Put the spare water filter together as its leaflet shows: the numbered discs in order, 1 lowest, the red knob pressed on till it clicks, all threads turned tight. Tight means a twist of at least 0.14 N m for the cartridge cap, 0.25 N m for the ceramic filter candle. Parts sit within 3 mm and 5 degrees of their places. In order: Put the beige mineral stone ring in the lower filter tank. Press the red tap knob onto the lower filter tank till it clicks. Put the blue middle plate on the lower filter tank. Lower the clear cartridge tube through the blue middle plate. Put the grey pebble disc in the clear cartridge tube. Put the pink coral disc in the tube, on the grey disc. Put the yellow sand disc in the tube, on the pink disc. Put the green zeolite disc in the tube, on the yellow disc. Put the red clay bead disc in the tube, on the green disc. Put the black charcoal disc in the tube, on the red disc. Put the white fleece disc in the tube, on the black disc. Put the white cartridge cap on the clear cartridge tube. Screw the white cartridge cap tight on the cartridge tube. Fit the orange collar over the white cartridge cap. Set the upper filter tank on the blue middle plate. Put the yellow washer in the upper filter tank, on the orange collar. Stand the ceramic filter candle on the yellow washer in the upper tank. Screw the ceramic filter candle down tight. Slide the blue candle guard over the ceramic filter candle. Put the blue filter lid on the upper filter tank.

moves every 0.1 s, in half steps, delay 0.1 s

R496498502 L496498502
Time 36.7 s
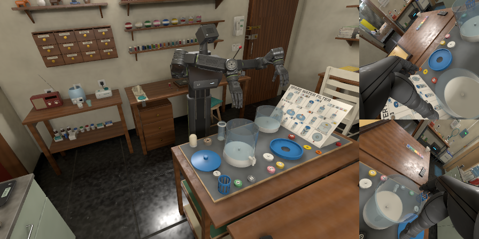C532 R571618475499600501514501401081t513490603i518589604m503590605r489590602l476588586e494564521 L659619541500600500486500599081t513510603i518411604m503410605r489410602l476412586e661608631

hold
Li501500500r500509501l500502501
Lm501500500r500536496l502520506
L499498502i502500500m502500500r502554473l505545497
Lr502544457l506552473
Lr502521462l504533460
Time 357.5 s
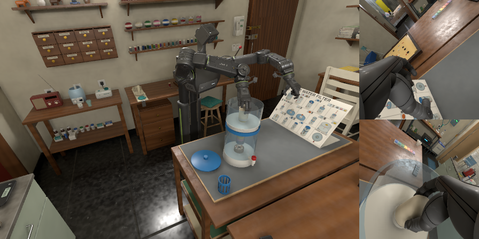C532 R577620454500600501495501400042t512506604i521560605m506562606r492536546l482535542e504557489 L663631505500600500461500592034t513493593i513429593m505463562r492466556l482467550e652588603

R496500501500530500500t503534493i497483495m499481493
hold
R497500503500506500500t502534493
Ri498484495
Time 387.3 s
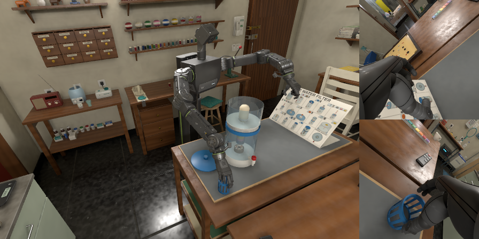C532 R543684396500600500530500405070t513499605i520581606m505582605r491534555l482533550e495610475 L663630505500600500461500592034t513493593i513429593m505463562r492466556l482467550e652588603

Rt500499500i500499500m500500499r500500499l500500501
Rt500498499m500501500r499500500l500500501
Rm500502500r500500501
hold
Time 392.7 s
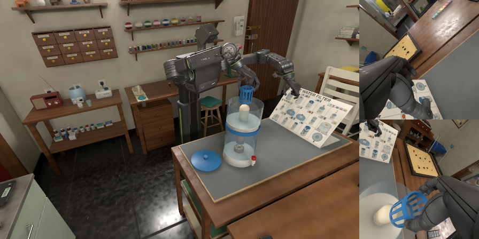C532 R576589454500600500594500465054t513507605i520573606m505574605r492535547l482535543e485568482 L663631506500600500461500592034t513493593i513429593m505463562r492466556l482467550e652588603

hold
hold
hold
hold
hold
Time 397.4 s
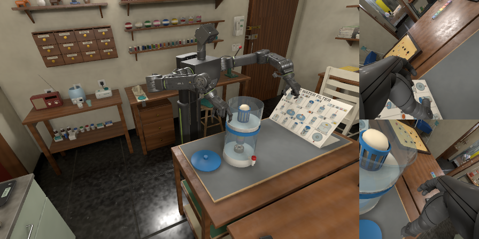C532 R540621435500600500580500440075t513495604i520583606m505583605r491534556l482532550e458586485 L663630505500600500461500592034t513493593i513429593m505463562r492466556l482467550e652588603

R454638529500516500500
R459638535500516500500e460538524
R464638541500514500500
R468638543500514500500
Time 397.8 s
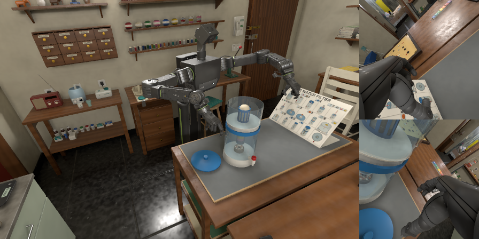C532 R533643439500600500574500433075t513495604i520583606m505583605r491534556l482532550e449595489 L663630505500600500461500592034t513493593i513429593m505463562r492466556l482467550e652588603

R468638546500514500500
R470638544499512498500
R471636543499512498500
R474630541502510499500
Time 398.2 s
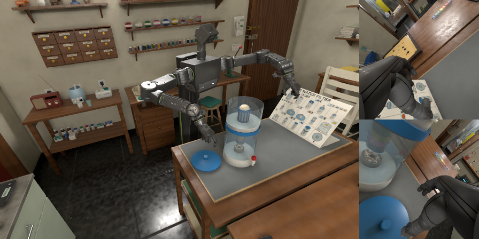C532 R528666446500600499568500427076t513495604i520583606m505583605r491534556l482532550e445600492 L663630505500600500461500592034t513493593i513429593m505463562r492466556l482467550e652588603

R480610533502508499500
R488586523500506500500
R493552514
R497526508
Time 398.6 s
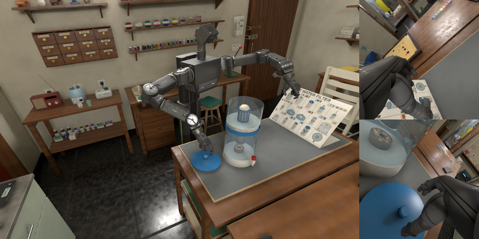C532 R525684450500600500565500424076t513495604i520583606m505583605r491534556l482532550e446604491 L663630505500600500461500592034t513493593i513429593m505463562r492466556l482467550e652588603

hold
hold
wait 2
R502504499t500506500i499495500m500495500
R505508496502500499500t500512500i499490500m500489500
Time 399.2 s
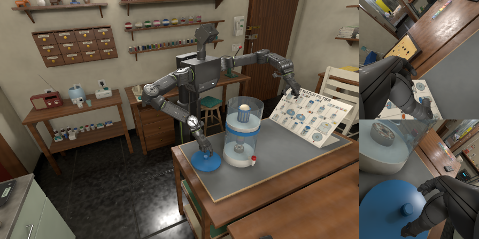C532 R525686451500600500565500424076t513495604i520583606m505583605r491534556l482532550e447605491 L663630505500600500461500592034t513493593i513429593m505463562r492466556l482467550e652588603

R506514495t500512500i500490500m500488500
R506518495t500512500i500490500m500488500
R506520498t500505500i500490500m500495500
R503522500t500505500i500496500m500495500
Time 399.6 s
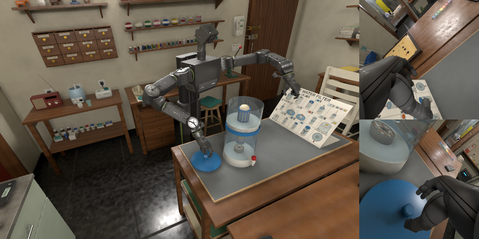C532 R525688450500600500564500424051t513508605i520572606m505571605r491534556l482532550e449605489 L663630505500600500461500592034t513493593i513429593m505463562r492466556l482467550e652588603

R501522502t500504500i500496500m500496500
R498522501t500504500i500499500r500500499
R498520501t500501500i500498500r501500500
R500518503t500502500i500497500m500498500
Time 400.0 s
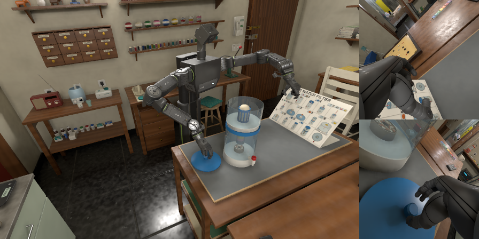C532 R526692449500600500564500424039t513514605i520566606m505565605r491534556l482532550e451606488 L663630505500600500461500592034t513493593i513429593m505463562r492466556l482467550e652588603

R500514503t499500500i500499500m500500499
R500510503m500501500
Rm500501500r499500500
hold
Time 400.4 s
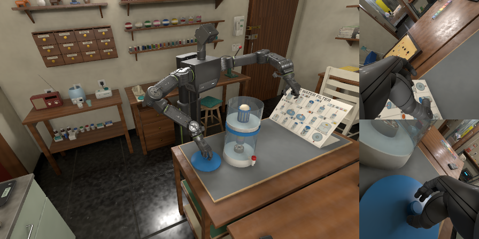C532 R526694449500600500564500424037t512514605i520564606m505564605r492534556l482533550e452607488 L663630505500600500461500592034t513493593i513429593m505463562r492466556l482467550e652588603

hold
R500500500t501503500i500496500m500497500
Rt501505500i500494500m500495500
Ri500494500m500495500
R500500503t500505500i500493500m500495500
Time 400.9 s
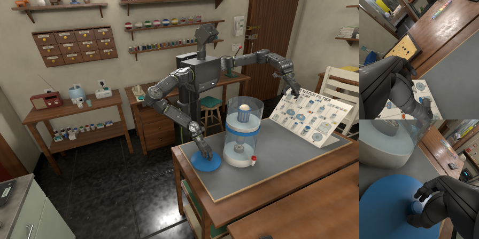C532 R526695449500600500564500424033t513516605i520561606m505562605r491533555l482533550e452607487 L663630505500600500461500592034t513493593i513429593m505463562r492466556l482467550e652588603

Rt500504500i500493500m500495500
Rt500499500i500493500m500495500
Rt500499500i500498499m500495500
Rt500507498i499495498m500498499
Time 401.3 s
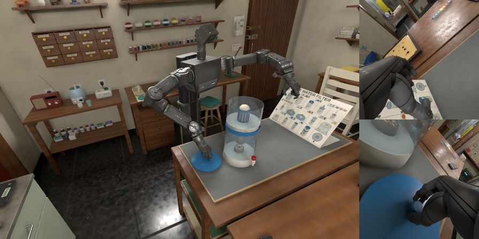C532 R526695449500600500564500424024t513519605i520554606m505557605r491533555l482533550e452607487 L663630505500600500461500592034t513493593i513429593m505463562r492466556l482467550e652588603

Rt502522494i499491497m500494497r500501498l500501498
Rt503532488i498486495m500489495r500500497l501500498
Rt504533487i497484494m499486494l501500498
Ri497483493m499485493r500500498l501500498
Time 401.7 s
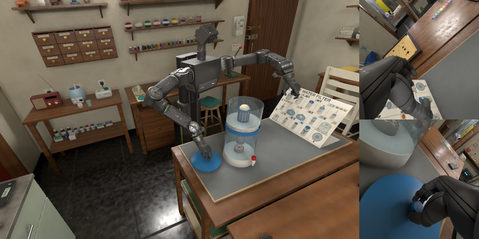C532 R526695449500600500564500424020t513521604i520553605m505556605r491534554l482533549e452607487 L663630505500600500461500592034t513493593i513429593m505463562r492466556l482467550e652588603

Rr500500498
R500494503i498482493r500500498l500500498
R498478501t503528489i497484494m500487494r500500498l500500498
R499456498500498500500t502522492i497488496m500489496r500500498
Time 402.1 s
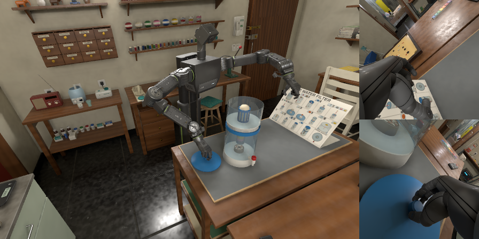C532 R526695449500600500564500424019t513522604i521552605m504555605r492534551l482533546e452607487 L663630505500600500461500592034t513493593i513429593m505463562r492466556l482467550e652588603

R495426488500494500500r500500498l500501498
R492400478500490500500r500501498
R488380468500486500500t503526491i497486495m500487495
R486368462500484500500t504528489i497484494m500486494r500501499l500501499
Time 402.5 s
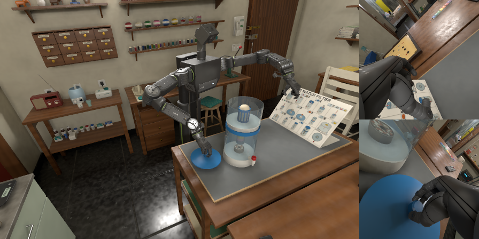C532 R525686448500600500566500425020t512522604i520553605m504556605r492534549l482534544e448605490 L663630505500600500461500592034t513493593i513429593m505463562r492466556l482467550e652588603

R486362459500484500500t504531487i497483494m500484493r500501499
R488360458500484500500
R490360458500484500500i497483493m500485493r500501499
R492358460500484500500
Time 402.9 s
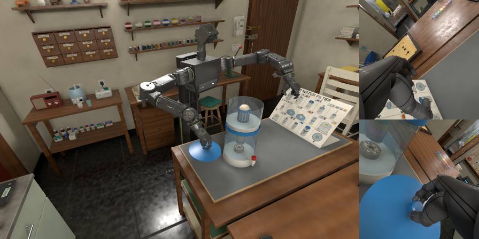C532 R523665441500600500572500431019t513522604i520552606m505555605r492535548l482535543e443601494 L663630505500600500461500592034t513493593i513429593m505463562r492466556l482467550e652588603

R496358461500484500500
R499358462500484500500e523468483
R506358464500484500500e531458478
R513356466498484501500
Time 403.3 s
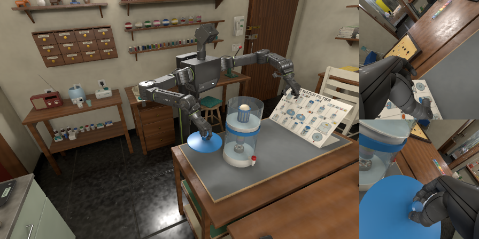C532 R522642434500600501578500437020t513522604i519552606m505555605r492535547l482535543e444598493 L663630505500600500461500592034t513493593i513429593m505463562r492466556l482467550e652588603

R522358471498486501500
R532358475498486501500
R545362485500486500500
R560368493500486500500
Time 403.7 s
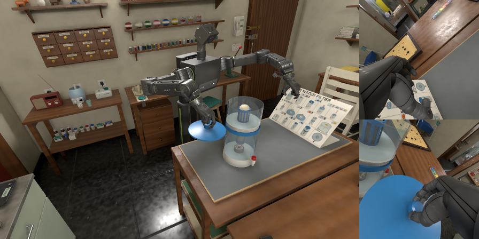C532 R525620428500600500583500444020t513522604i519552606m505555605r492535547l482535543e450591489 L663630505500600500461500592034t513493593i513429593m505463562r492466556l482467550e652588603

R578378505500486500500
R592390516500486500500
R608408528500488500500e591438480
R618424539500488500500e592442484
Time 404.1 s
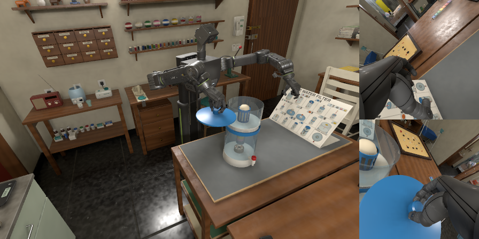C532 R536600427500600501587500451020t513522604i519552606m505555605r492535547l482535543e462581484 L663630505500600500461500592034t513493593i513429593m505463562r492466556l482467550e652588603

R625444548499488498500e590450489
R628458554499488498500e590460491
R630476560499488498500e587470494
R630492563500488500500e588478495
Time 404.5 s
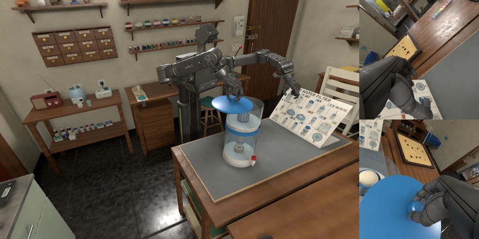C532 R556590434500600501590500457020t513522604i519552606m505555605r492535547l482535543e476573482 L663631505500600500461500592034t513493593i513429593m505463562r492466556l482467550e652588603

R626510564500488500500t503532486r500501499e585486495
R615524560499490498500e575494496
R588536548499492498500e557504496
R558540534499494498500e537510494
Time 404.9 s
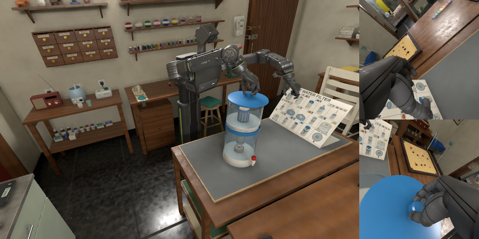C532 R576591443499600501593501463019t512522604i519552606m505555605r492536547l482535543e490570481 L663630505500600500461500592034t513493593i513429593m505463562r492466556l482467550e652588603

R531532521e520510496
hold
hold
R498500504500498500500
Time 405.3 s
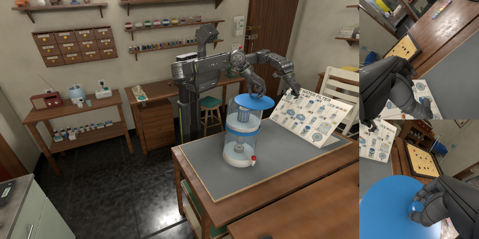C532 R584596447500600500594500465019t512522604i519552606m505555605r492536547l482535543e494571481 L663630505500600500461500592034t513493593i513429593m505463562r492466556l482467550e652588603

R497498503
hold
hold
R489500518502500499500
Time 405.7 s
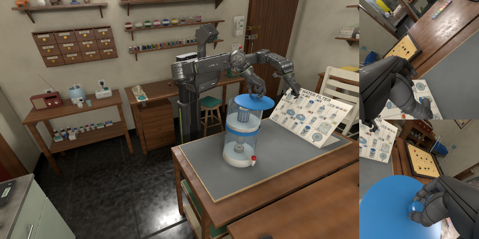C532 R584597447500600500594500466019t512522604i519552606m505555605r492536547l482535543e494571481 L663630506500600500461500592034t513493593i513429593m505463562r492466556l482467550e652588603

R479502534
R468506551
R463512558502500499500
R468520549
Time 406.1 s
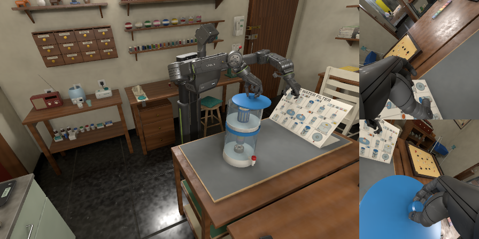C532 R581597452500600501594500466019t512522604i519552606m505555605r492536547l482535543e490571481 L663631505499600500461500592034t513493593i513429593m505463562r492466556l482467550e652588603

R479526534
R489528518t503531487i499484494
R497526508e493506498
R498518504e497502500
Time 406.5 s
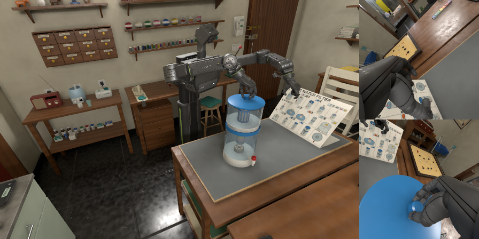C532 R578602457501600501594500466019t512522604i520552606m505555605r492536547l482535543e484573480 L663630505500600500461500592034t513493593i513429593m505463562r492466556l482467550e652588603

hold
hold
hold
hold
R498494501
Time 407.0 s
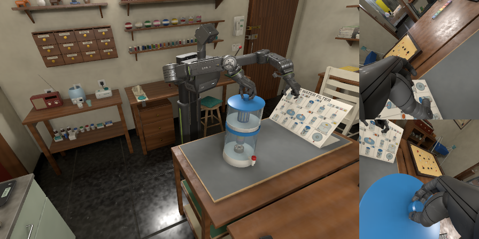C532 R578603457501600501594500466019t512522604i521551605m505555605r492536547l482535543e483573481 L663630506500600500461500592034t513493593i513429593m505463562r492466556l482467550e652588603

R502484499
R510474484
R519466470
R524470466
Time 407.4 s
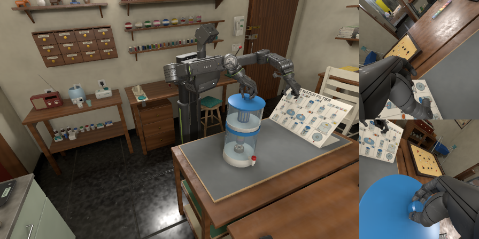C532 R578600456500600502594500466019t512522604i521551605m505556605r492536547l482535543e484572481 L663630505500600500461500592034t513493593i513429593m505463562r492466556l482467550e652588603

R522478468
R516488479
hold
R500496497499500498500
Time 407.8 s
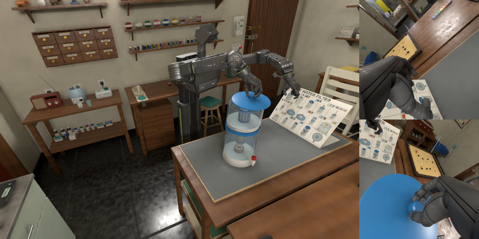C532 R582597451500600502594501466019t511522604i521551605m505556605r492536547l482535543e490571480 L663631506500600500461500592034t513493593i513429593m505463562r492466556l482467550e652588603

Rt505531486m499484492
hold
hold
R488502520494500500500
